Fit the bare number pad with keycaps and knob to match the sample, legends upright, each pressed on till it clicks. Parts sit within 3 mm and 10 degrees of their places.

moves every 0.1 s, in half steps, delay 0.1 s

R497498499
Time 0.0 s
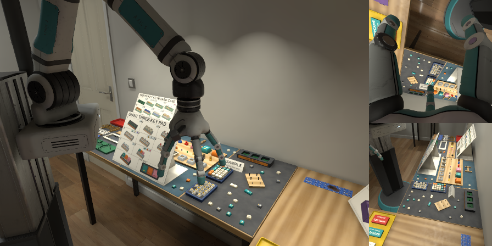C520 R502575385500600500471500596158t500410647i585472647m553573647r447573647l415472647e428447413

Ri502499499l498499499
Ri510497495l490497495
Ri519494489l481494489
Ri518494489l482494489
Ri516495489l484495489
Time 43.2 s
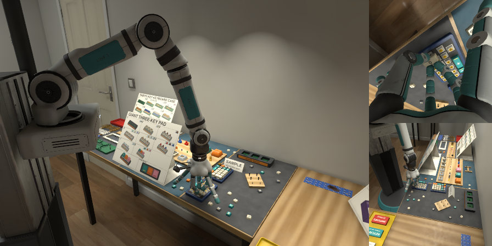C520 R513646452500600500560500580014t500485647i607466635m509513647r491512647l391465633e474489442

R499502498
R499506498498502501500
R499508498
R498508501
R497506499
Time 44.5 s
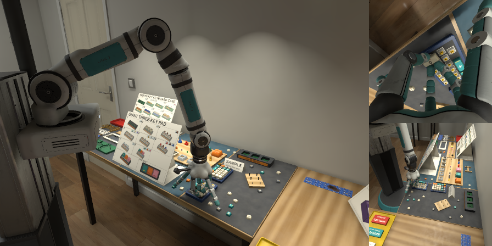C520 R513649452499600500561501580015t500484647i606466635m509513647r491512647l392465633e475492443

Rt500499500m501501500r499501500
Rt500498500i498500502m502502500r498502500
Rt500495500i498500502m503504500r496505500
Rt500494500i503499497m504505500r496506500l498499499
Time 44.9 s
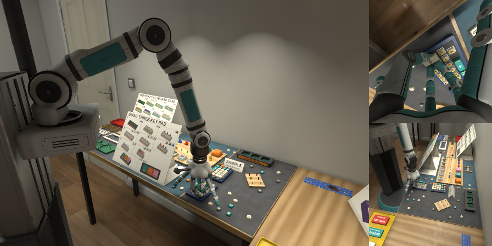C520 R513649452499600500561501580018t500483647i606466635m510514647r490513647l391465632e475492443

Rt500496500i505498495r497504500l497499498
Ri504499496r498503500
Ri507498493r499501500l498499498
hold
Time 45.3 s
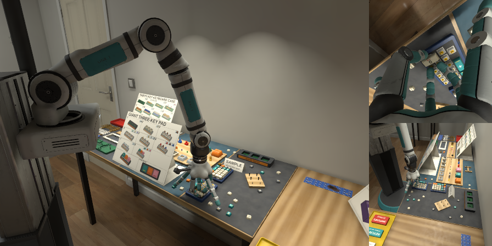C520 R513649452499600500561501580029t500478647i607465634m513518647r487518646l388464630e475492443

R497492499
R497482499i507498494
R498480496i506498494
R498488496i504498496
Ri503499497
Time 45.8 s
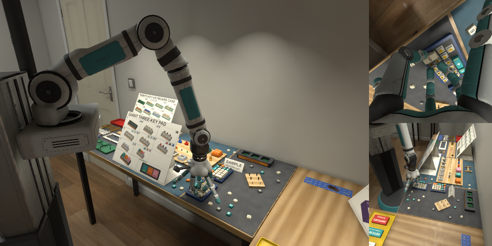C520 R513646452499600500561501580029t500478647i611464631m513519647r487518646l387463629e473489442

hold
hold
R501492502502498499500t500497500m502502500r498503500
R503486505502496499500t500493500m504505500r496506500
R505486513506490495500t500490500m506508500r494508500
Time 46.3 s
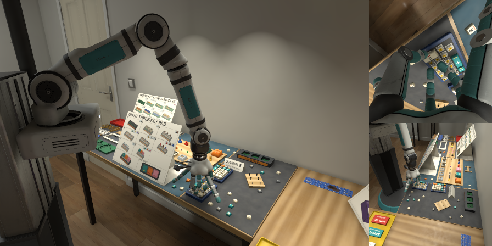C520 R513645452500600500560500580034t500475647i612464630m515520647r485520646l387463629e473489442

R508490520513484491500t500491500m505508500r495508500
R512494523515480490500r496505500
R511496521516482492500
R506500515516488492500m501501500
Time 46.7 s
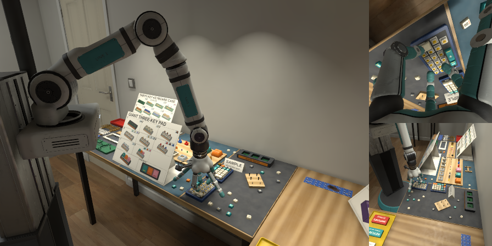C520 R516643458505599511548488587051t500466647i612464630m519527647r480527646l387463629e473488442

R503502505516494492500
R502506499511496494500
R501510497
R499514498
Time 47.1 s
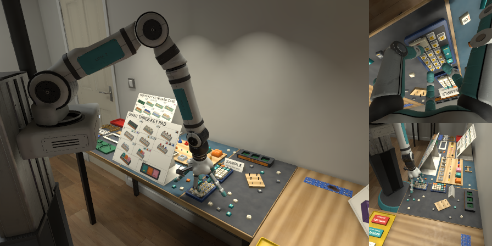C520 R516645459509598518545480587052t500466647i612464630m520528647r480527646l387463629e474489440

R496514497
R495514494
R493516490
R491520491t500496501
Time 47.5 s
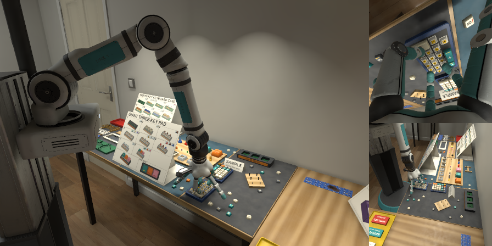C520 R516648458509598518545480587048t500471644i612464630m520528647r480527646l387463629e475491439

R492520493t500493502
R493524495t500489504
R494526497t500486506
R493530499t500482509
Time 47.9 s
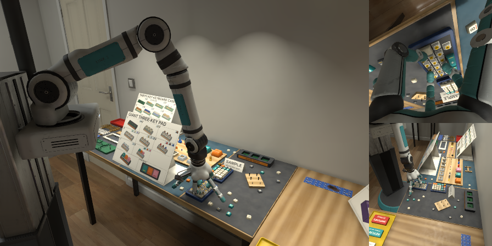C520 R515649456509598517544480587043t500479639i612464630m520528647r480527646l387463629e476492439

R493532499t500477511
R494530501t500473513
R497526506t500467514
R500514509t500463515
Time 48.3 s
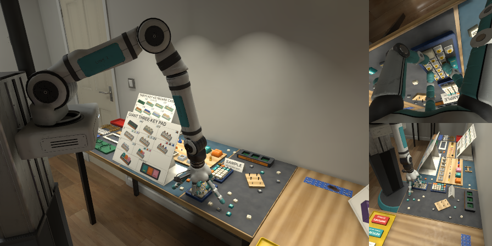C520 R514650455510598517544480587042t500482637i612464630m520528647r480527646l387463629e476493439

R503500514t500460515
R507492517t500460513
R507488514t500463509
R504478507t500467506
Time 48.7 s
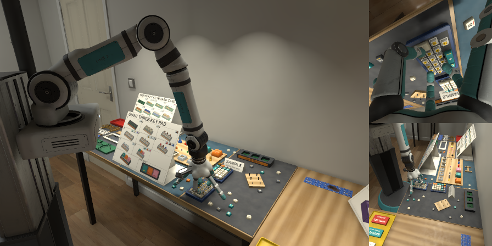C520 R516646459509598517544481587053t500464648i612464630m520528647r480527646l387463629e474490440

R500470500
R507464496t500499500
R515464494t500521497
R511478494t500525496
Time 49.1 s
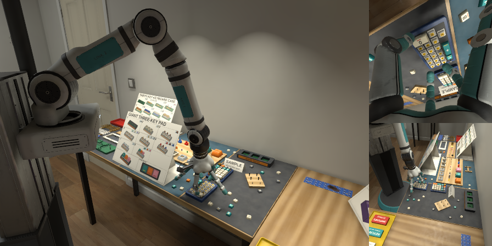C520 R518640458509598518545480587065t500447651i612464630m520528647r480527646l387463629e472485439

Rt500518496
hold
Rt500503499
hold
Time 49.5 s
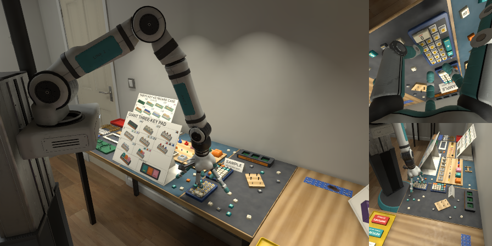C520 R519639458509598518545480587053t500466647i612464630m520528647r480527646l387463629e472485438

hold
R497500499
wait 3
R497494499
R497490499
R499490498
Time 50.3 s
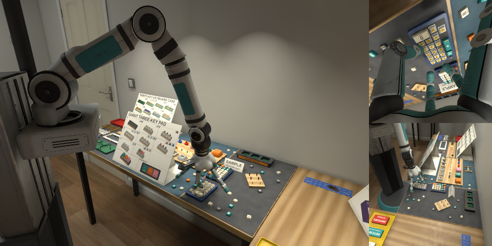C520 R518638458509598518545480587053t500466647i612464630m520528647r480527646l387463629e471484439

R499492498
hold
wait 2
Rt500498501i500499500m502502501r498502501l501500501
Rt500484504i494502505m509513504r491513504l508502506
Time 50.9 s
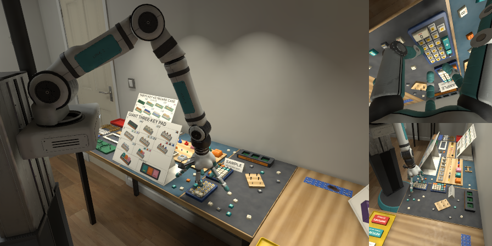C520 R518637458509598518545480587053t500465647i612464630m520528647r480528647l387463629e471483439

Rt500467505i484505512m521529505r479529505l517506513
Rt500452500i477508515m528539500r472539500l523508515
Rt500462497i479507512m525534496r475534496l520507512
Rt500474495
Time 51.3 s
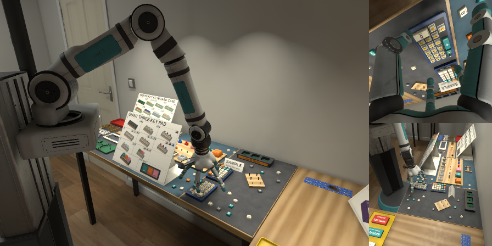C520 R518637458509598518545480587141t500420650i592470644m546564650r454563650l408470644e471483439

Rt500488497
Rt500494498
hold
R498498501496500502500t500505500i496501500m498497500r502498500l504501500
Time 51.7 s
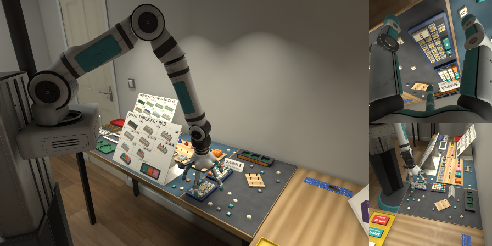C520 R518637458509598518545480587158t500409647i586472646m553573647r447572647l414472647e471483439

R498498501488500506500t500508500i493502500m496494500r504495500l507502500
R497498504482500509500t500511500i491503500m494492500r506492500l510503500
R499498503481500507500t500510500i490503500m494492500r506491500l510503500
R498498501482500509500t500509500i490503500m494492500r506491500l510503500
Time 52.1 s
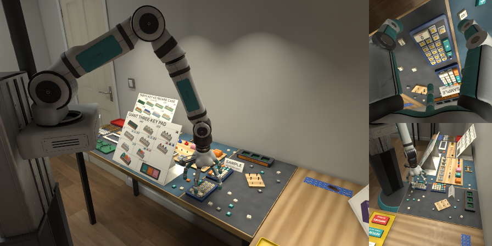C520 R518637459503600507545492589143t500420647i576475647m547564647r453564647l424475647e470484443

R498498501484500508500t500506500i489503500m494492500r506491500l510503500
R496500505t500505499i489504499m494492499r507491499l510503499
R492500511t500505500i489504500m494492500r507492500l510503500
R486500516t500507500i490504500m494492500r507492500l510503500
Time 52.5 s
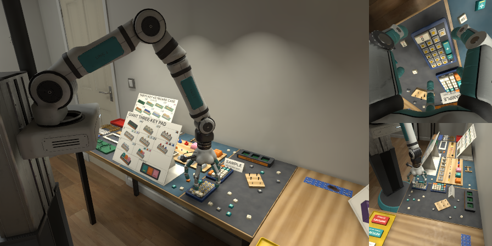C520 R517637460500600500545500589122t500428647i563479646m540555647r461554646l436479647e470485446

R483500520t500508500i489503500m494491500r507491500l511504500
R482500525t500508500i489504500m494491500r507490500l511504500
R483500527t500509500i489504500m494491500r507490500l511504500
R483500527t500509500i489504500m493491500r507491500l511504500
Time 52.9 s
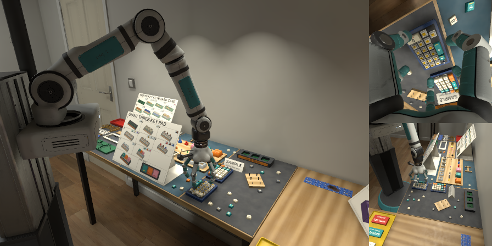C520 R514638466500600500545500589099t500437647i551484647m533545647r469543647l448483647e469485450

R483500524t500509500i489504500m493491500r507491500l511504500
R482500525t500508500i488503500m493490500r507490500l511504500
R482500525t500509500i488503500m493490500r507490500l512504500
R482500525t500510500i489503500m493490500r506491500l512503500
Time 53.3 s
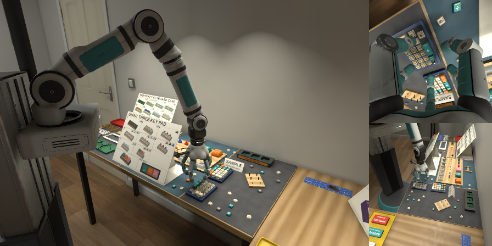C520 R510638472500600500545500589074t500448647i538487647m525534647r477533647l460488647e467485454

R482500525500498500500t500511500i495502500m496495500r503496500l505501500
R481500524t500512500i496502500m496495500r502496500l505501500
R482500525t500512500r501498500
R483500524t500504499i493502498m495494498r504494498l507502498
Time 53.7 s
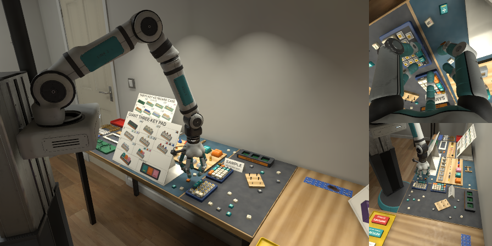C520 R506639478500600500545500589055t500462647i532490647m520528647r480527647l468489647e465485458

R483502524t500514495i480506491m487482491r513483491l521507491
R483506523t500503500i501500500m500500499r500501500l500501500
R485514519t500507498i495502498m497495498r504495498l506502498
R490524515t500497502i511497504m507509504r493509504l489496504
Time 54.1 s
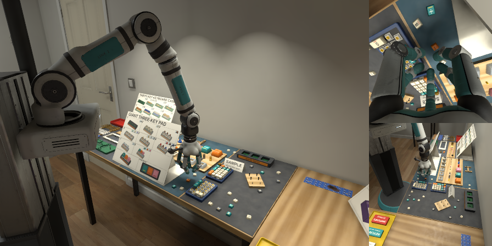C520 R503641483500600500545500589038t500470645i524492644m515521644r485521644l476492644e464486462

R493530508
R495536503
R497530499
hold
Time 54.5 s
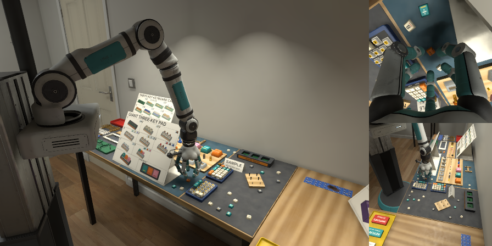C520 R502648485500600500545500589048t500468646i531490646m519526646r481526646l470490646e466492464

Rl499500500
hold
hold
hold
R495512498t500501500i500500501m499499500r501499500l501501500
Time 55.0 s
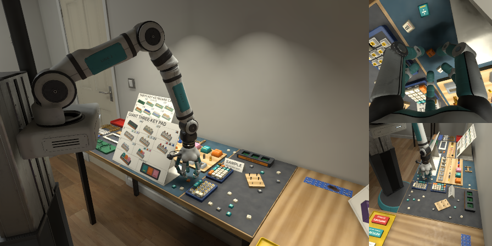C520 R502648485500600500545500589049t500468646i531490646m519526646r481526646l469490646e466492464

R492524497t500505500i496501500m497496500r503497500l504502500
R494526497t500508500i493502500m495493500r505494500l508503500
R496522497t500510500i490503500m494491500r506492500l510503500
R499516498t500511500i489503500m493491500r506491500l511503500
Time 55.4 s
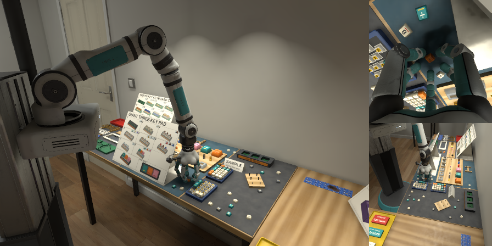C520 R501654485500600500545500589035t500475646i526492647m515521647r485522646l475492647e468496465

R499508498t500511500i489503500m493490500r507490500l511503500
Rt500506500i493502500m496495500r504494500l507502500
R498500496t500501499i498501499m498498499r501498499l502501499
Rt500501500i498501499m499498499r501498499l502501499
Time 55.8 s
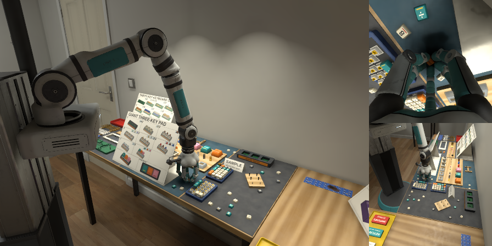C520 R501655485500600500545500589016t500484646i516495647m509513647r490513647l484495647e468498465

Ri498501499m499498499
Rt500502500
hold
Rl501500500
R499498498
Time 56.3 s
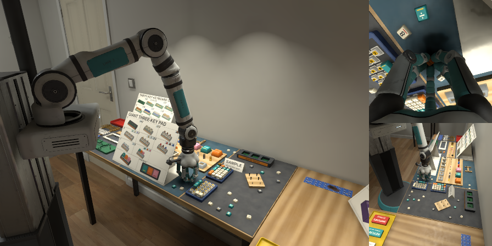C520 R501655485500600500545500589014t500485646i514496646m509512646r491513646l485495646e468498465

R499496498
R499494498
R499492498
R499486498
R498478496
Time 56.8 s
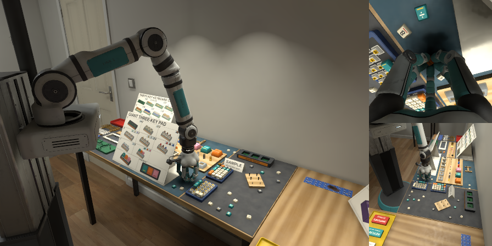C520 R501654485500600500545500589014t500485646i514496646m509512646r491513646l485495646e468496465

R498466496
R499460498
R497472499
hold
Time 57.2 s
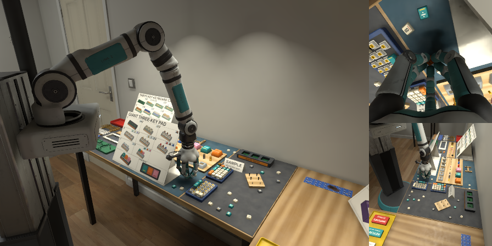C520 R501647485500600500545500589014t500485646i514496646m509512646r491513646l485495646e466491464

R499498498
hold
hold
hold
R501488497500496500500
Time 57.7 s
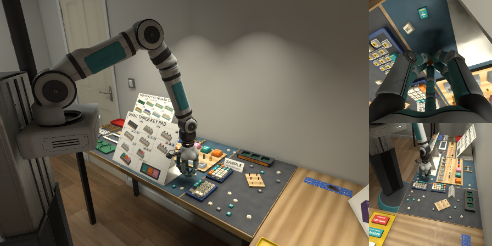C520 R501647485500600500545500589014t500485646i514496646m509512646r491513646l485495646e466491464

R504480495500490500500
R511480492502480499500
R518486486502464499500
R529490482500444500500
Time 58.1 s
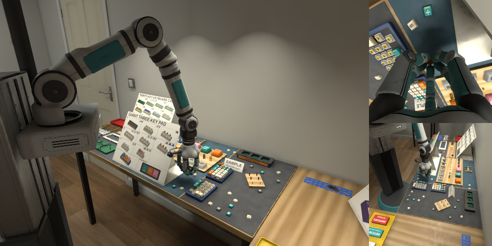C520 R503644484500600500534500594014t500485646i514496646m509512646r491513646l485495646e465488462

R538492478500426500500
R545496474500414500500
R547498473499410498500
R545500474499412498500
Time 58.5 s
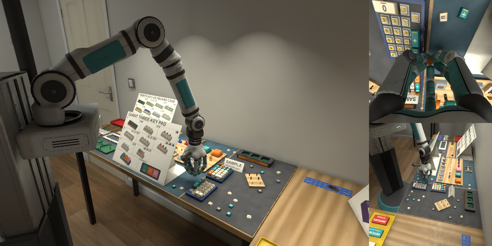C520 R512643479500600500478500597014t500485646i514496646m509512646r491513646l485495646e469490458

R540502477500418500500
R531506482500436500500
R522508486499454498500
R513510491501472497500
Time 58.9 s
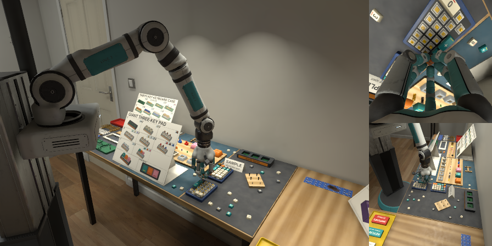C520 R520644475500600500430500572014t500485646i514496646m509512646r491513646l485495646e472494455

R506512495502486499500
hold
hold
R499498498500500500500
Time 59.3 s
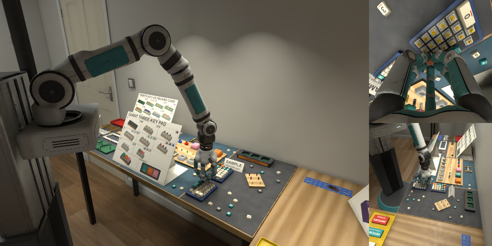C520 R522646474500600500424500564014t500485646i514496646m509512646r491513646l485495646e473496454

hold
hold
R499502498
R499504498500502500500
R499508498m499499500
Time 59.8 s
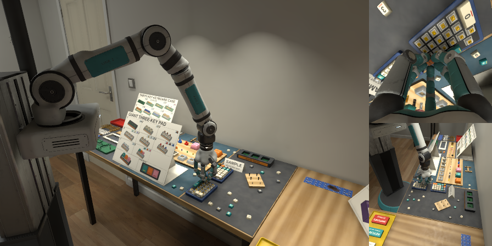C520 R522647475500600500424500564014t500485646i514496646m509512646r491513646l485495646e473496455

R499510498
R496506497
Rm499499499
hold
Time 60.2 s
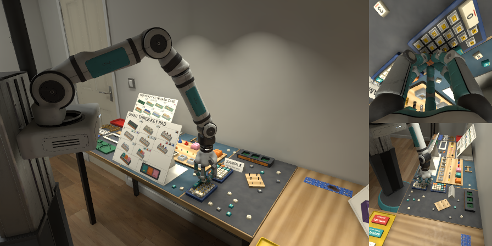C520 R522648475500600500424500565014t500485646i514496646m508512646r491513646l485495646e473498455

R499498498
hold
Rt500501500
Rt500499500m500500501r500501500l499500500
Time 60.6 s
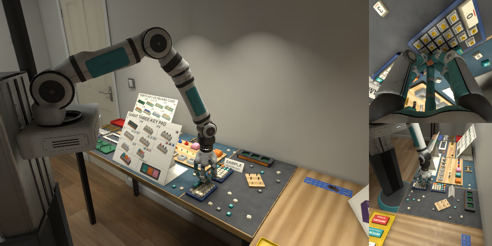C520 R522648475500600500424500565014t500485646i514496646m508512646r491513646l485495646e473498455

Ri501500500m501501500r499501500
Rt500498500i502499500l498499500
Rm501502500r499502500
Rt500497500i504499500m503504500r498503500l497499500
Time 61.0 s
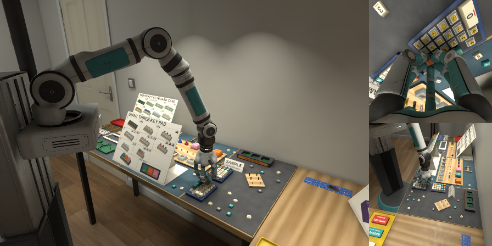C520 R522648475500600500424500565016t500483647i515495646m509512646r490513646l484495646e473498455

Rt500496500i504499500r498503500l496499500
Ri503499500m503504500l497499500
Rm503504501
hold
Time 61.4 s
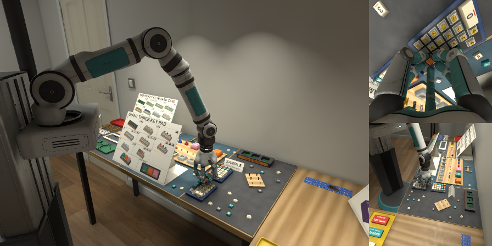C520 R522648475500600500424500565023t500479647i519494646m511515645r488516646l481494646e473498455

R498490496
R498482496
R499484498
Rr499501500l499500500
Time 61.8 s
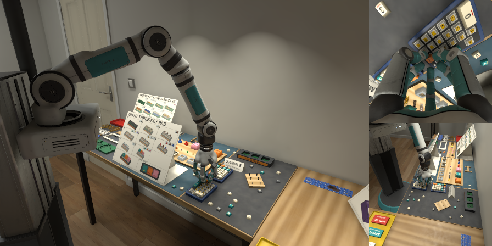C520 R522646474500600500424500565026t500479647i519494646m513517646r488516646l480494646e473496455

Rt500499500i501500501
hold
R499494498i501499501
R499478498
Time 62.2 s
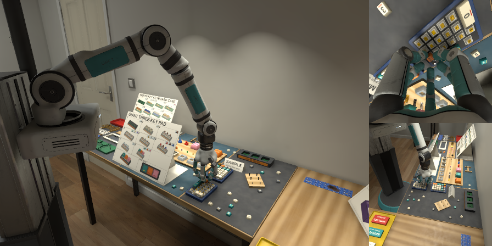C520 R522646475500600500424500565027t500478647i520494646m513518646r487517646l480494646e473496455

R499462498
R498458496
R498464496
R498480496
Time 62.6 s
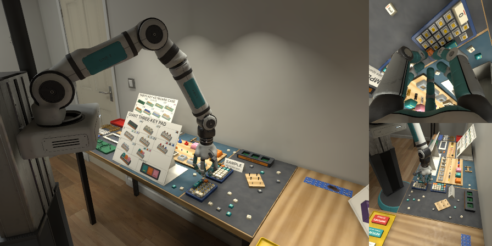C520 R522638475500600500424500565027t500478647i520493647m513518646r487517646l479494646e470489454

R499492498
hold
hold
Ri501500500r500501501l499500501
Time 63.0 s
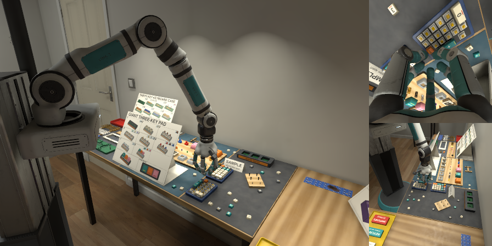C520 R522637475500600500424500565027t500478647i520493647m513518646r487517646l479494646e470489453

Rt500490504i514496505m506508504r494508504l487496505
Rt500468507i544486506m519526507r481526507l455485506
Rt500447504i575476493m532544504r469543504l434478498
Rt500446497i575476482m534546497r466546497l423475480
Rt500460493i551484480m525534493r475534493
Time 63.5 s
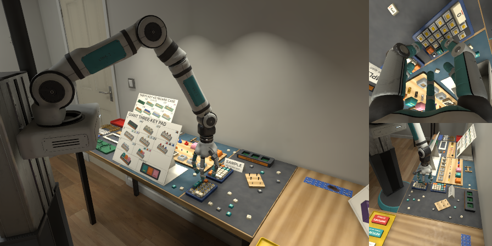C520 R522637475500600500424500565102t500439654i571477652m534547654r466547654l432478652e470489453

Rt500479494
Rt500492497i512496490l487496490
Ri508497493r498503499l494498495
hold
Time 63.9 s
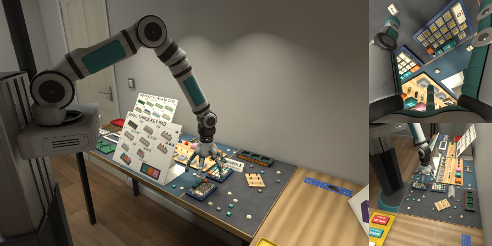C520 R522637475500600500424500565158t500410647i609465633m552572647r448572647l390464631e470489453

Rt500505500m499499500r501498500
Rt500510500m497496500r504495500
Rt500513500m495493500r506492500
R497500499500504500500t500510500m494491500r506492500
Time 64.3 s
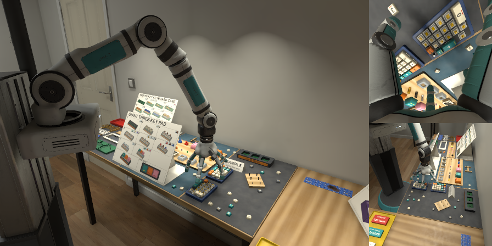C520 R522637475500600500424500565153t500417647i613463629m551570647r450569647l388464630e470489453

R498500501500506500500t500507500m493491500r506491500
R496498502500508500500t500505500m493491500r506491500
R497498504500510500500t500504500m493491500r507491500
R496500505500514500500t500505500m493491500r507491500
